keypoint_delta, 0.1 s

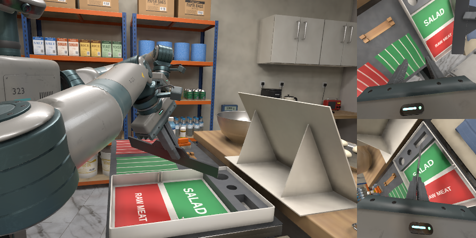R -1 218 639, 39 83 40, -42 55 -73, 5. L -77 171 921, -5 96 -28, -18 -29 -94, 61. Base. Camera 387, 0 18 98, 100 -3 0

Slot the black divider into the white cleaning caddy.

R504498515487522467485512475 L501494551509527550508493547 B500500500
